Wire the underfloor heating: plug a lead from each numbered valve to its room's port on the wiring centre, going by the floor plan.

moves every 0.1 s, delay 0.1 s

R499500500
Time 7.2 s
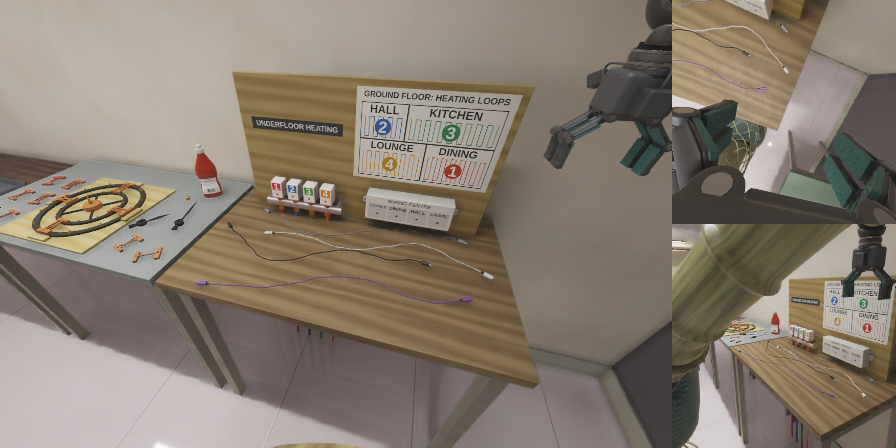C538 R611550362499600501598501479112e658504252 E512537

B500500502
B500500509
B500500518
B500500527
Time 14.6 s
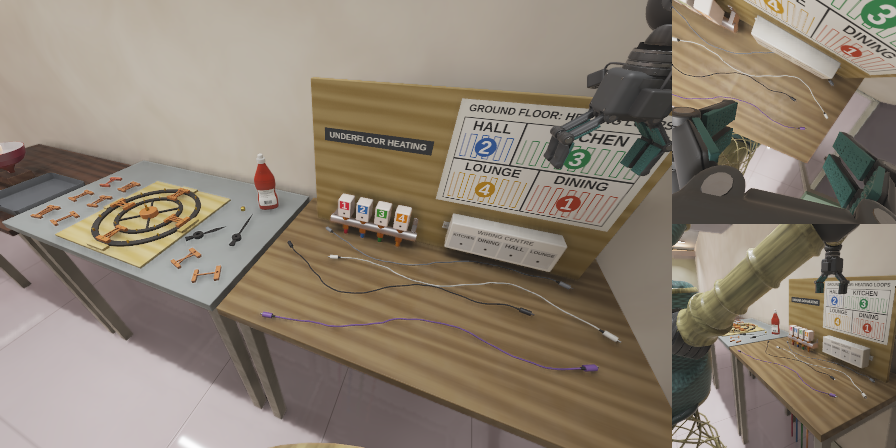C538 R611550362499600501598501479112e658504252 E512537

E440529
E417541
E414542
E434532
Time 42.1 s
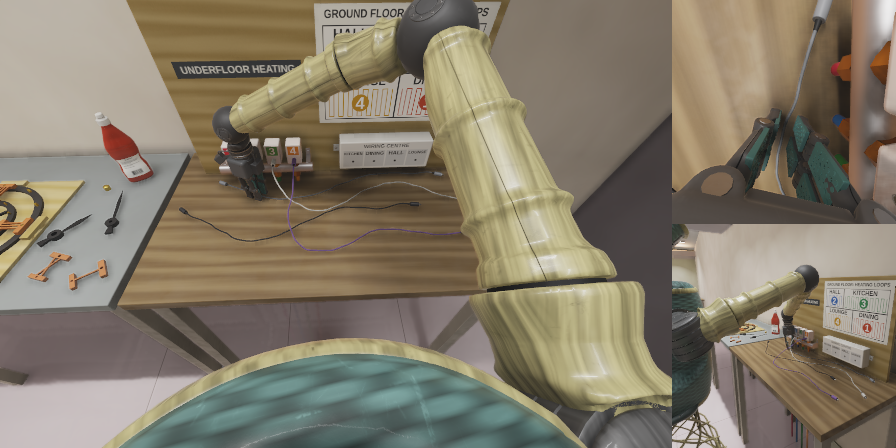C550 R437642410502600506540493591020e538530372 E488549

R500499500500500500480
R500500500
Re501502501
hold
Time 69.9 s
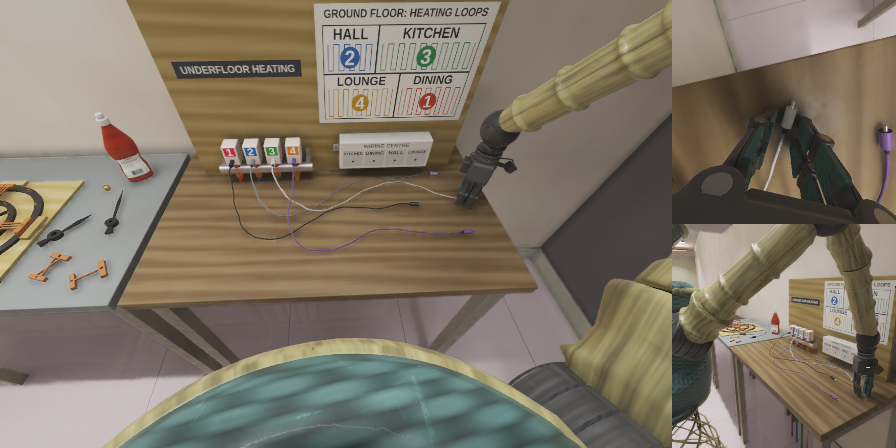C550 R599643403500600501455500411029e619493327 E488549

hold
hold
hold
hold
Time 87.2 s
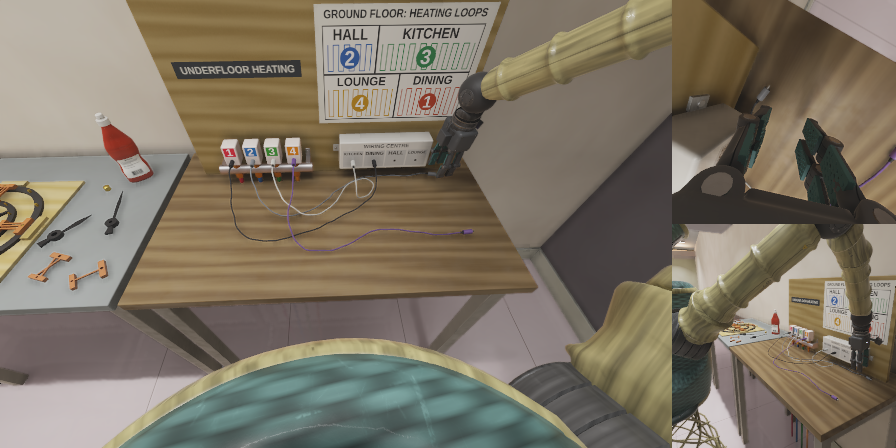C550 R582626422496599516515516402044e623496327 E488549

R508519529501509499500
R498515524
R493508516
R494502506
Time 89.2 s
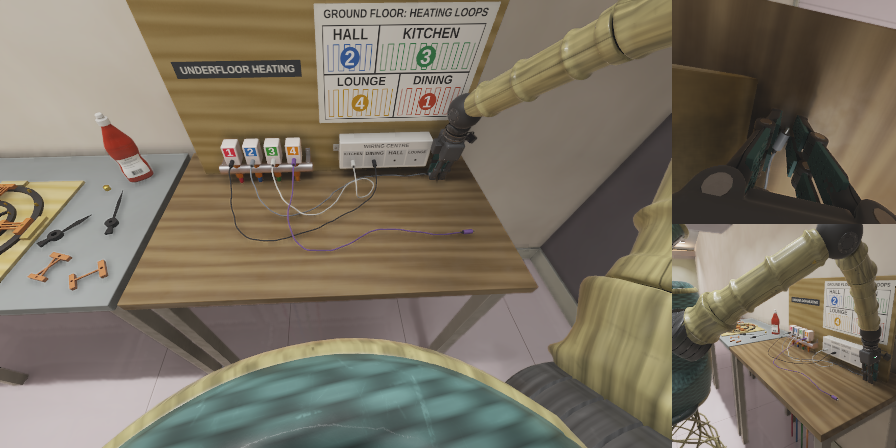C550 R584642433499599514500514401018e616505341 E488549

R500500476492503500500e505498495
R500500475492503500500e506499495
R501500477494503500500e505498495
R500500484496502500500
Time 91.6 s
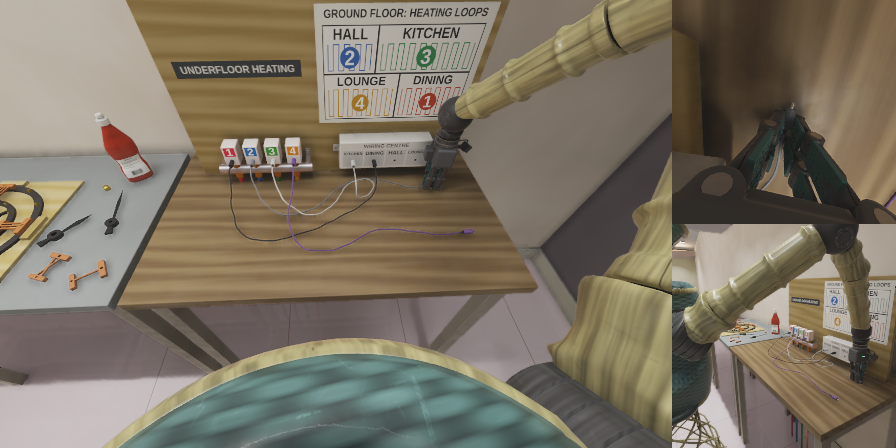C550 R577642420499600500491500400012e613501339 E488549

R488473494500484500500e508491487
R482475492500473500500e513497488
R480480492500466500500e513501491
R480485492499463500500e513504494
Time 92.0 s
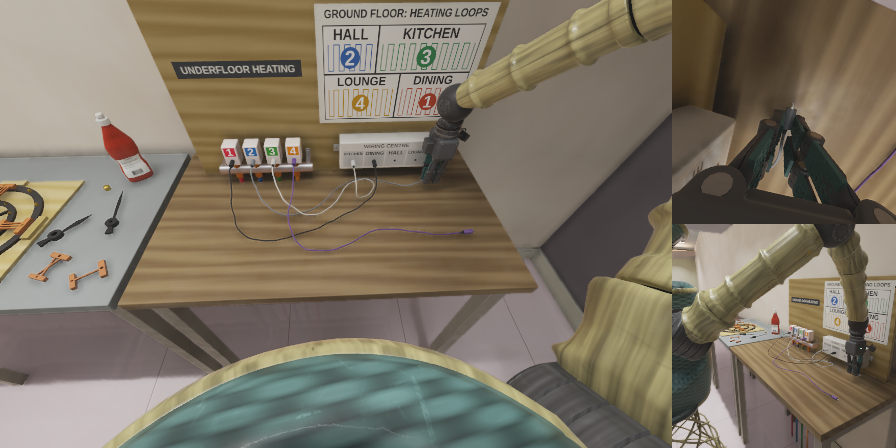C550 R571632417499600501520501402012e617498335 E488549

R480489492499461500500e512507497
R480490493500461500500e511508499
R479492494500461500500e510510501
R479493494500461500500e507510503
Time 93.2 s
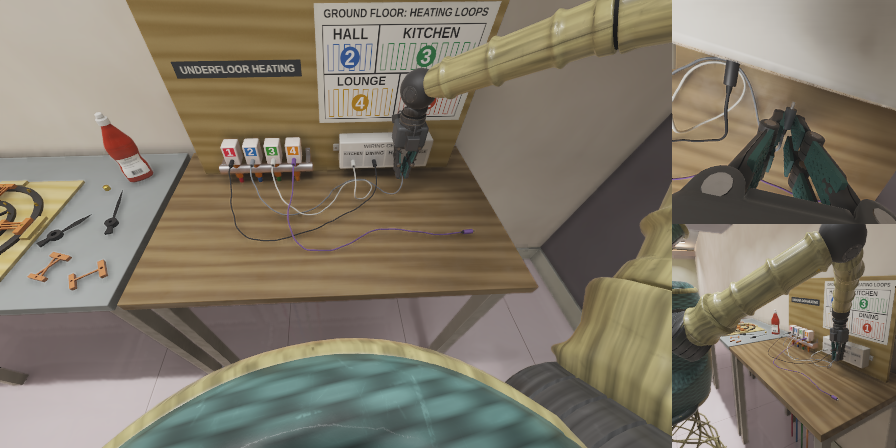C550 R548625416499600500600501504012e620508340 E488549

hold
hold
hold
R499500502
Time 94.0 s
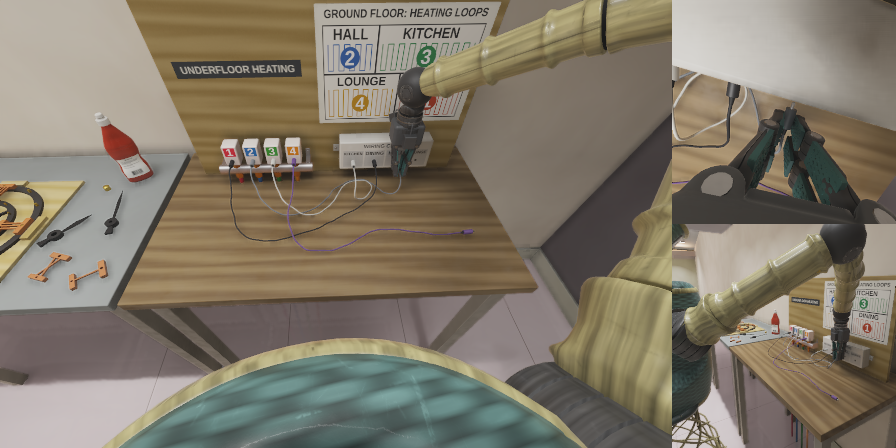C550 R547625419499600500600501504012e618508342 E488549

R498500505
R499500505
R499500505
R499500504
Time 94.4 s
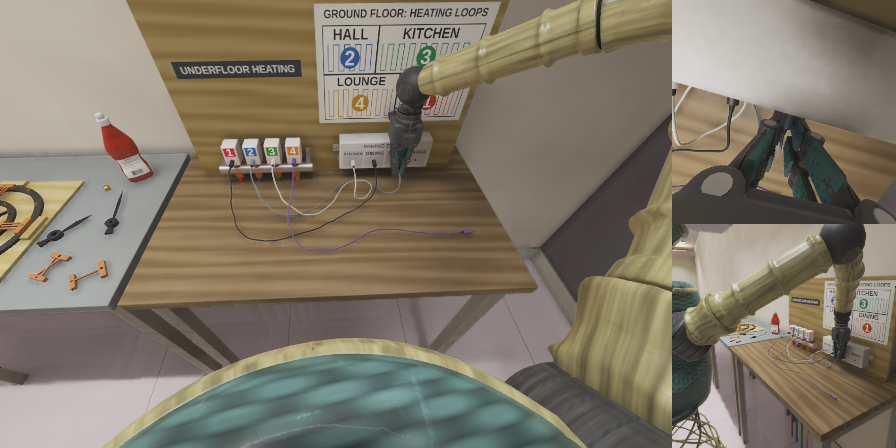C550 R547625420499600501600501504012e617508342 E488549

R499499504
R499499505
R499499506
R499499507
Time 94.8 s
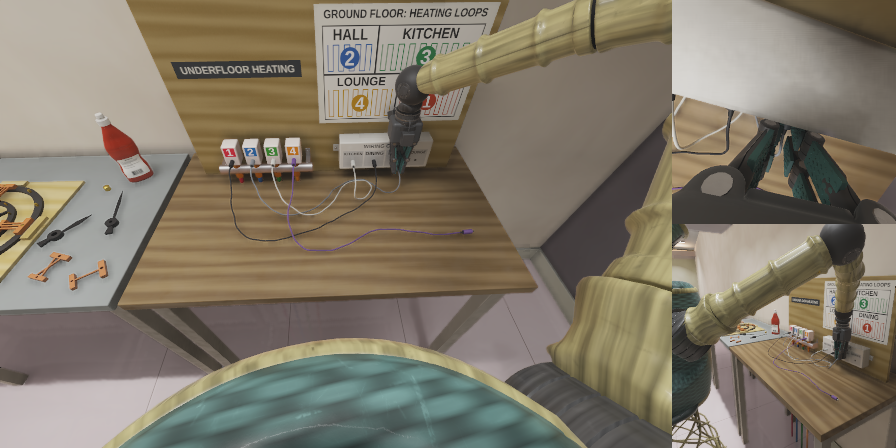C550 R546625422500600500600500504012e616509344 E488549

R499499508
hold
hold
R500499501e504502498
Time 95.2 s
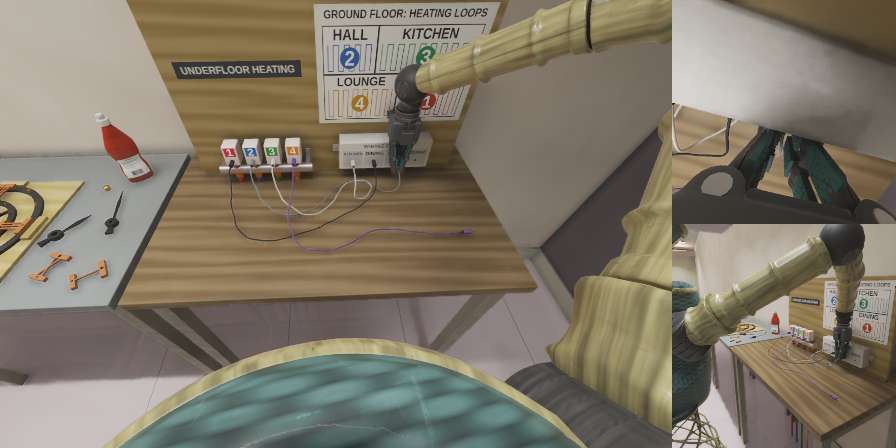C550 R546625423500600500600500504012e615509345 E488549

R500499497
hold
hold
R499499499500500500500
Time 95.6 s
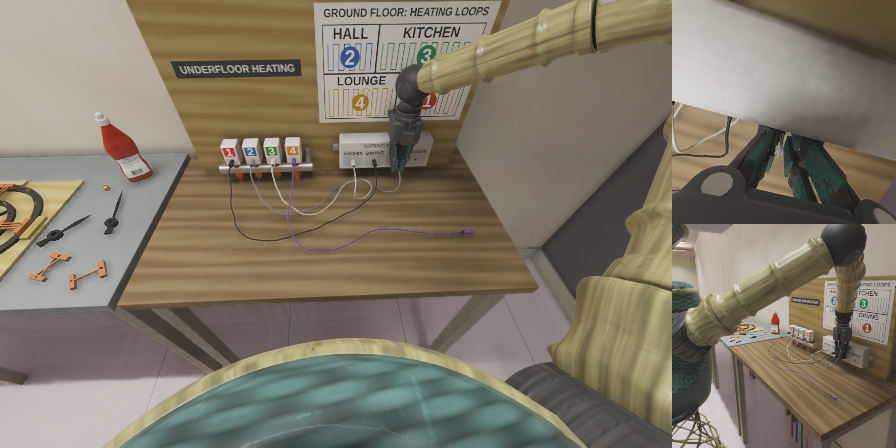C550 R546625423499600501600501504012e616509343 E488549

hold
hold
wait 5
R500499499500500500518
hold
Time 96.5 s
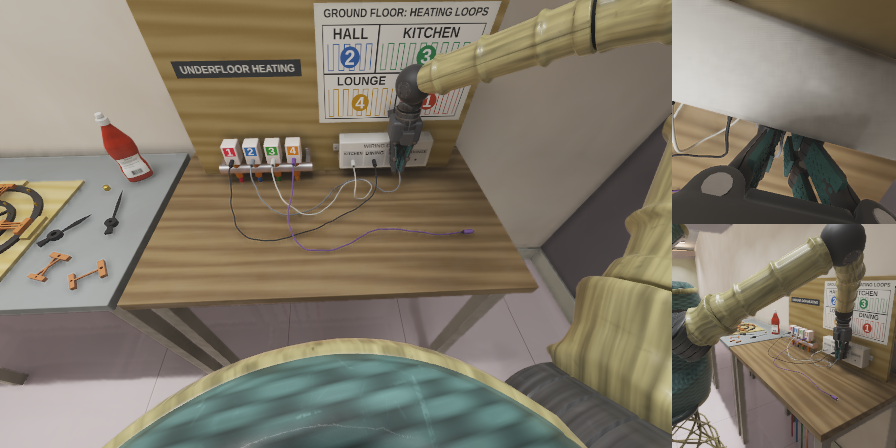C550 R546625423499600501600501504012e616509343 E488549

hold
R499500500
hold
R500494495
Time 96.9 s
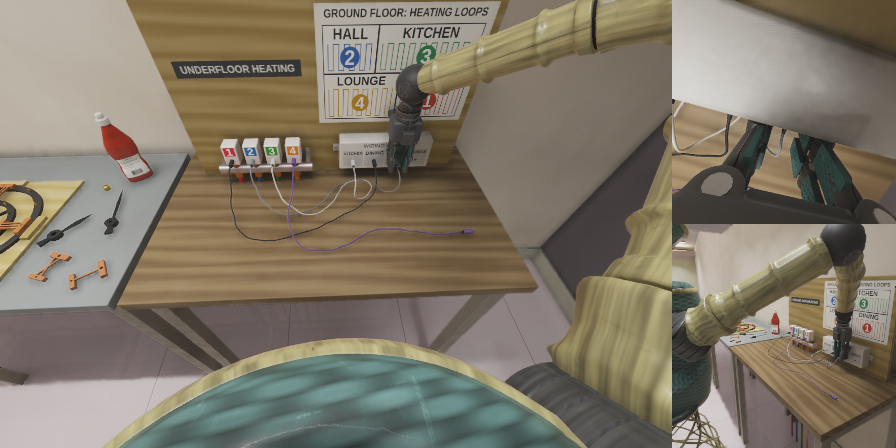C550 R547625423499600501600501504030e617509343 E488549

R502484488
R506480478500507500500
R512484470499518499520e514484477
R517491467499526499500e516484474
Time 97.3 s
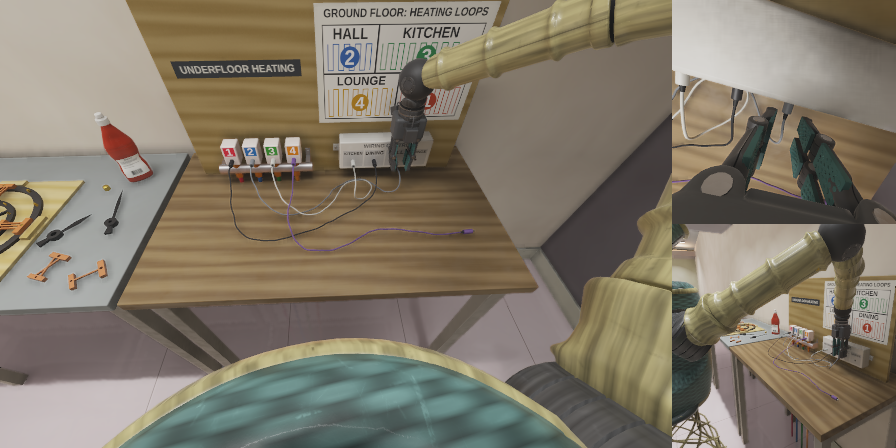C550 R548619416499600501600501496030e621504336 E488549

R521497467499531500500e515484473
R523500467499532500500e513484473
R523502467499532500500e512485474
R524504467500531499500e512486474
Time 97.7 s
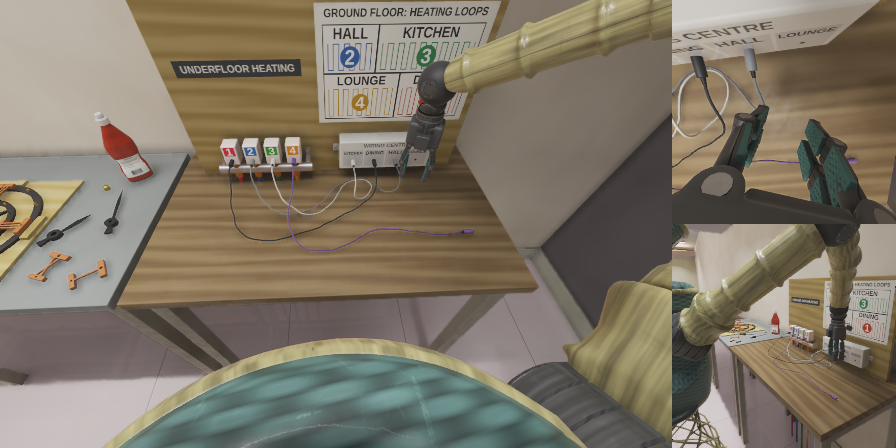C550 R557618402499600500588501453050e627497324 E488549

R526505467500531499500
R528507467499530500500
R528508467499529500500e509488473
R529510467499528499500e508489475
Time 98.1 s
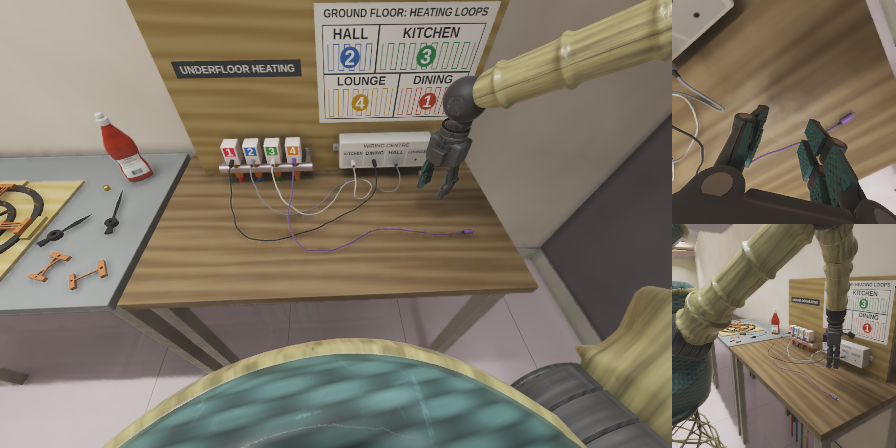C550 R567620390499600500562501422050e631492315 E488549

R530512467500527499500e506488476
R529515469500524500500e504489479
R526517473499520500500e502492485
R520517480499513499500e500497493
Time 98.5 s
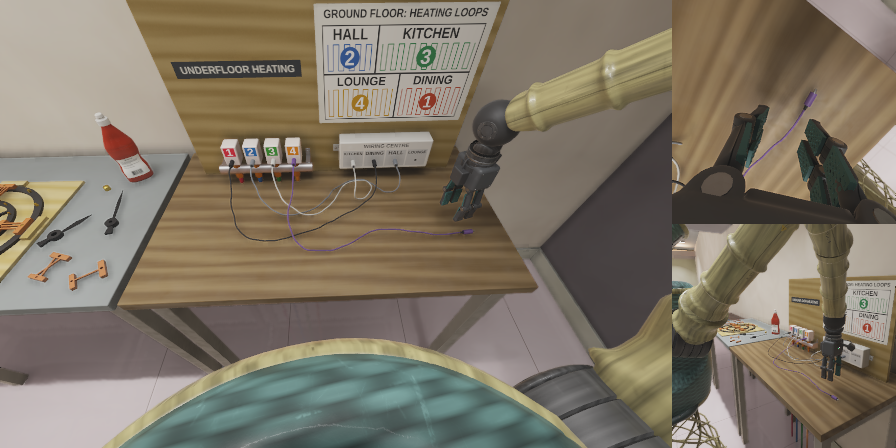C550 R580626376499600500527501404050e634488304 E488549

R512517488500507499500e499500501
R505512494
hold
hold
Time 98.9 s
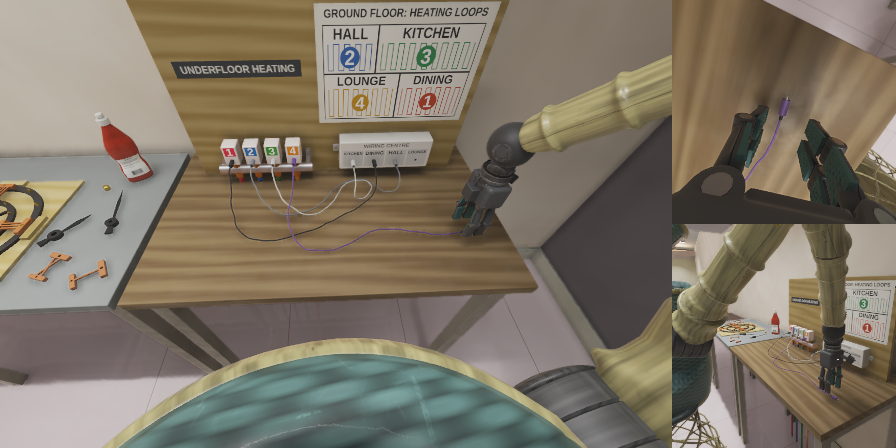C550 R586633369499600500514500401050e634487303 E488549

R499500500499500500479
R500503501
R500507502
R500510503
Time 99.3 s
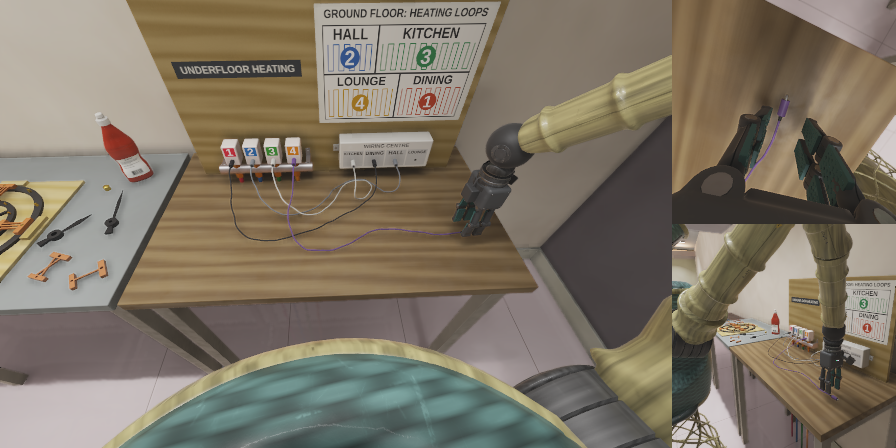C550 R586634370499600499514499401028e634488304 E488549

R499513503
R499514502e496505513
R500513502e497505511
R500510501500501499500e498504508
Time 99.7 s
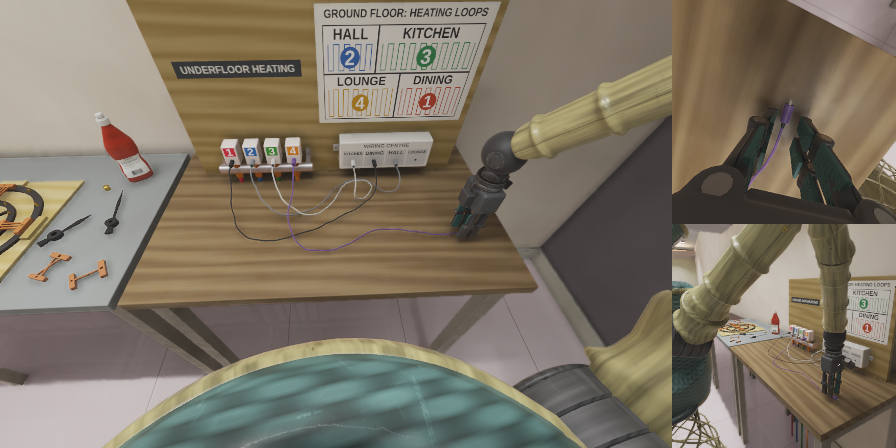C550 R586640371499600499514499401029e633490310 E488549

R499506500e499503505
R499503499501500500500e500501502
Re500499500
R500500499500500500500
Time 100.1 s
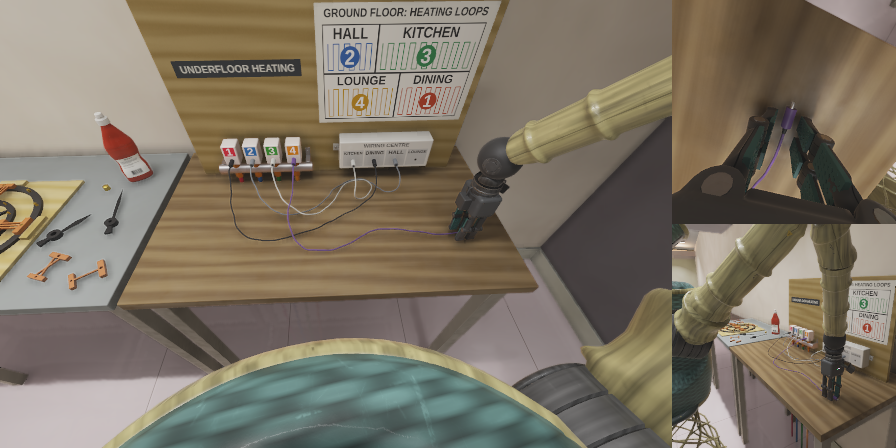C550 R586643371500600500513500401029e632491311 E488549

R500499500500500500471
R500499500500500500500
hold
hold
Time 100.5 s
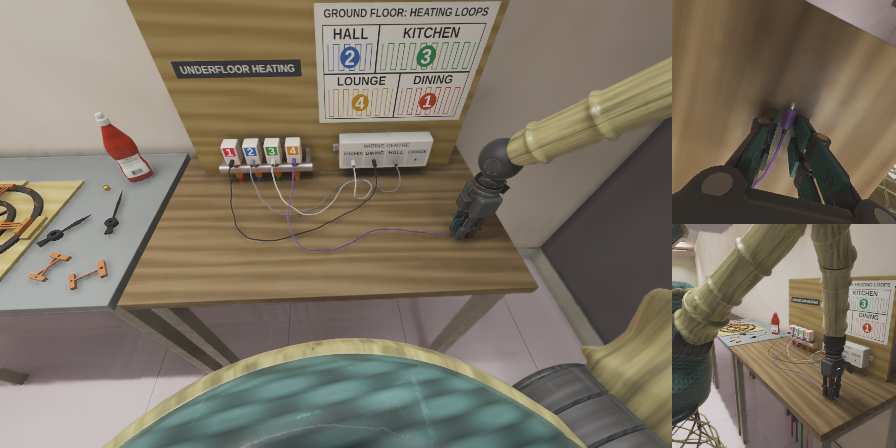C550 R586642371500600500513500401012e632491311 E488549

R499500500
hold
hold
R498489503500498500500
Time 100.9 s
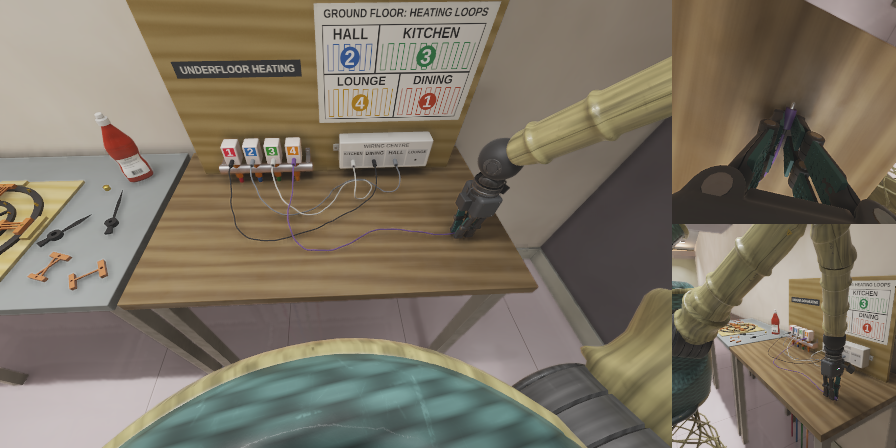C550 R586642371500600500513500401012e632491311 E488549

R495478507500495500500e505497488
R490473515500486500500e509502490
R486475522500475500500e511509498
R484480527500468500500e511515506
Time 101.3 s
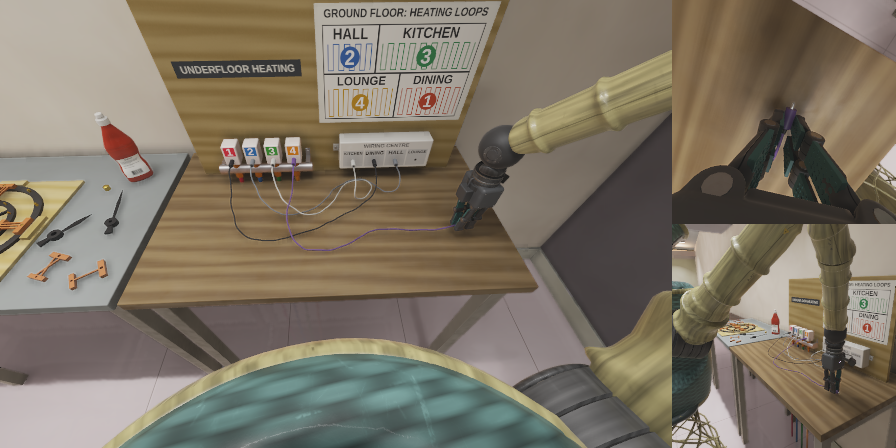C550 R584633376500600500528500404012e635492308 E488549

R483485528500465500500e509518511
R483488529500465501500e507519514
R483490529500464501500e504518517
R483492530500464501500e501518519
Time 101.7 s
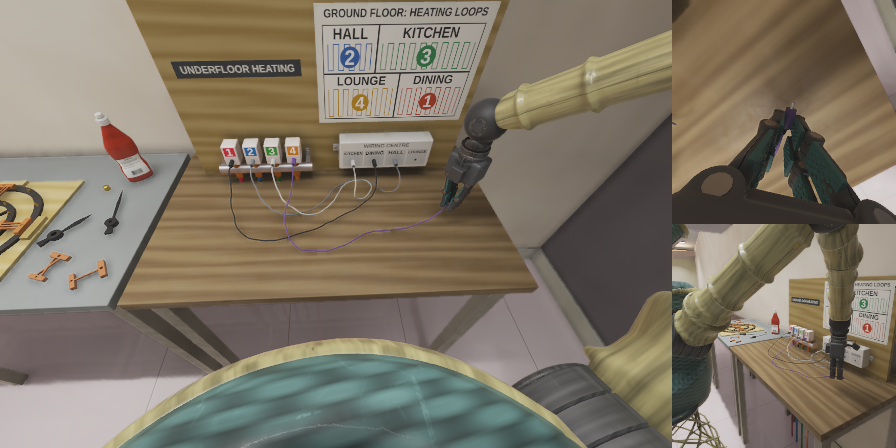C550 R577627388500600500572500431012e638499314 E488549

R483494531501464500500e498517521
R483495533501465501500e495516522
R483496534501467501500e491514524
R484498535500471500500e488513525
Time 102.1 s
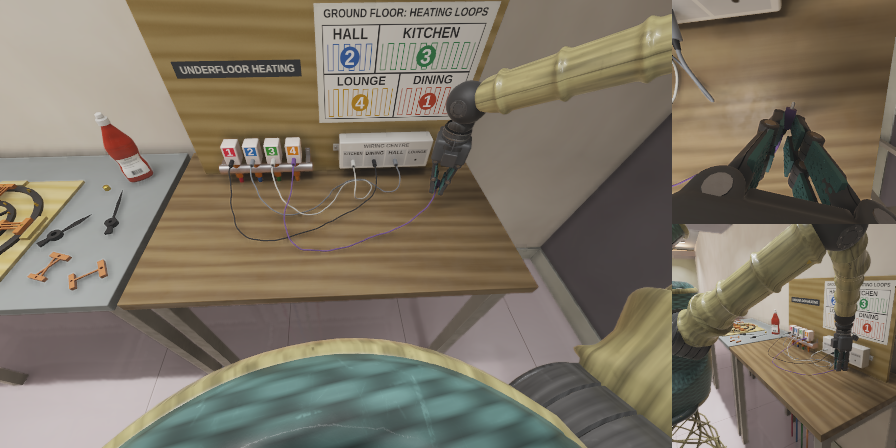C550 R570624402499600500597501477012e635506324 E488549

R485500534501478500500e486512525
R489501529501488500500
R494502522501495501500
R497501511
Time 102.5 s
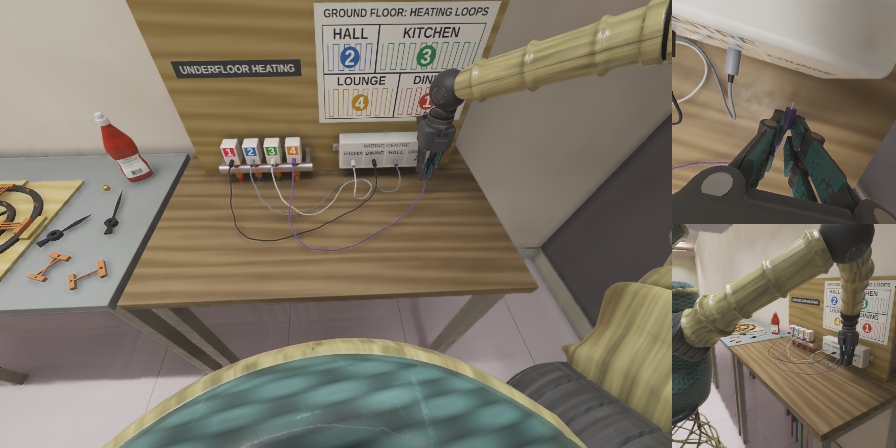C550 R565625414500600500600500503012e631509332 E488549

hold
hold
hold
R499499500
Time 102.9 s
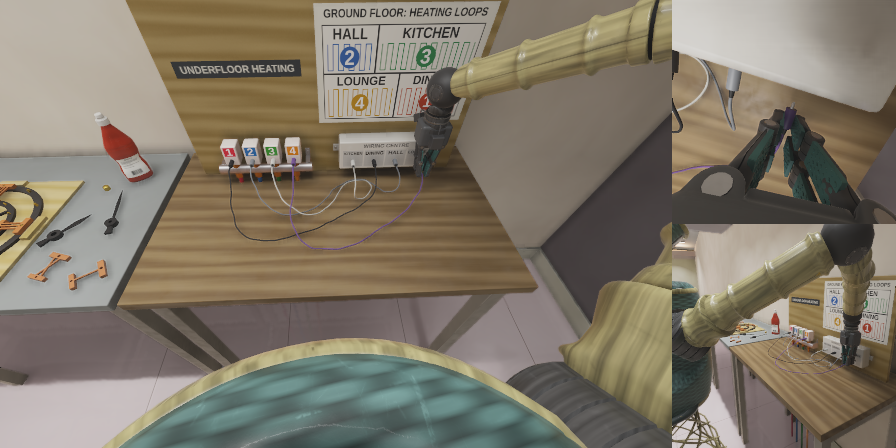C550 R564625417499600500600501505012e629510334 E488549

R499499502
R499499504500501499500
R498499505
R497499505
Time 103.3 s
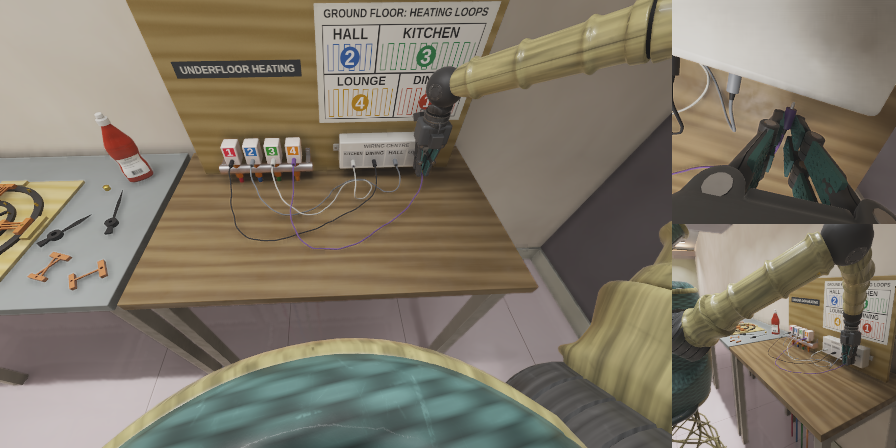C550 R564625418499600500600501504012e628510335 E488549

R497500505
R498500505
R499500505
R499499504
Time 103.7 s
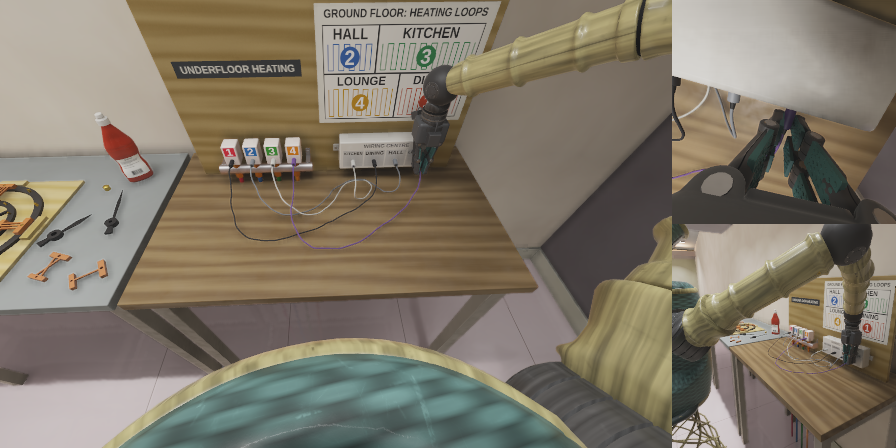C550 R563625421500600500600500504012e626510336 E488549

R499499504
R500499505
R500499506
R499499507
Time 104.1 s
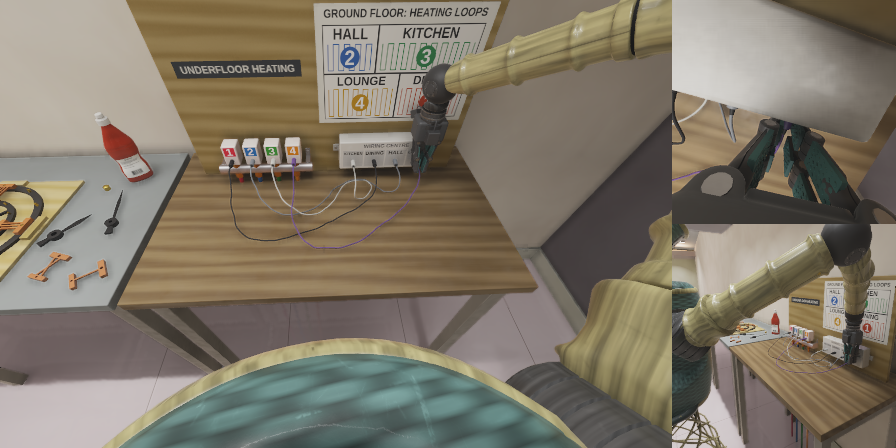C550 R563625423499600500600501504012e625510337 E488549

R499499507e498503503
R499499507e499503503
R500499506
hold
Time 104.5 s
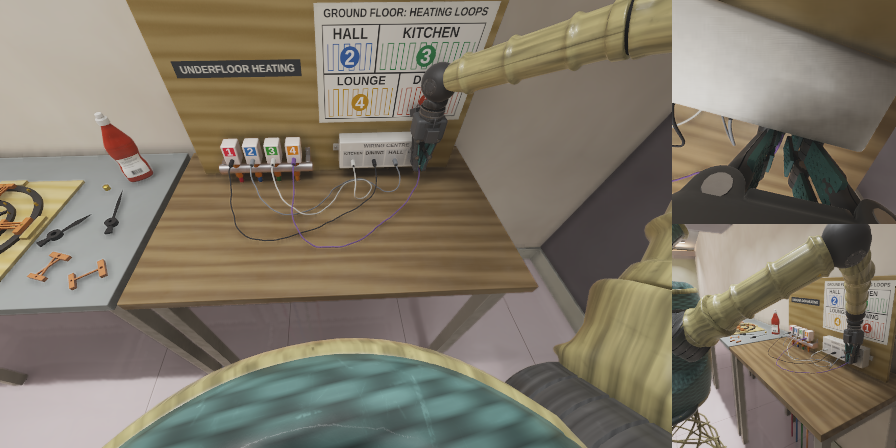C550 R563625424500600499600500504012e625511338 E488549

hold
R500500501
R500500498
hold
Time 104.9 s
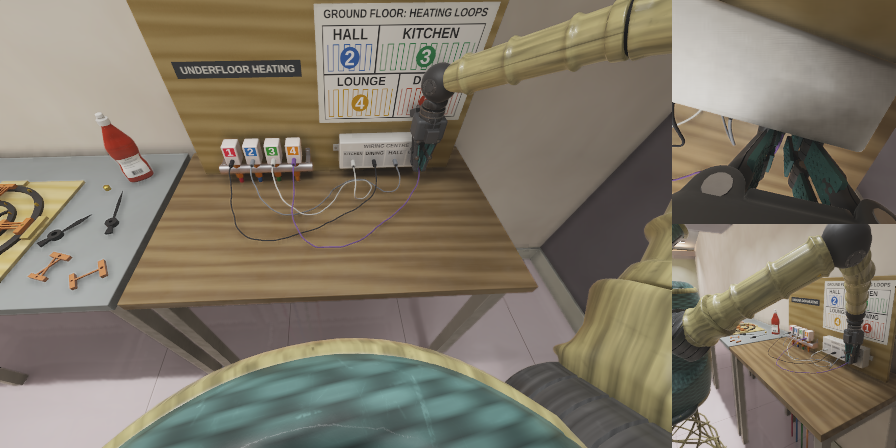C550 R563625424500600500600500504012e625511338 E488549

R499499498
R499499498
hold
R499499498499500500518
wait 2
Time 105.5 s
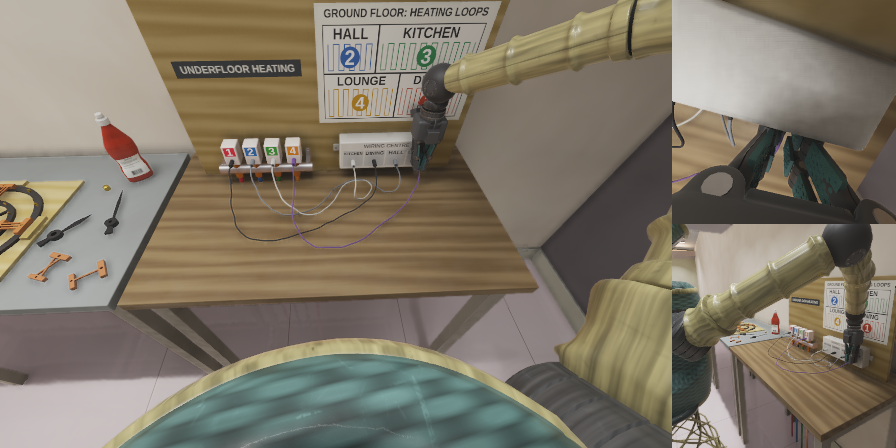C550 R563625423500600500600501503015e625511337 E488549

hold
R500498499
R500491495
R500481488
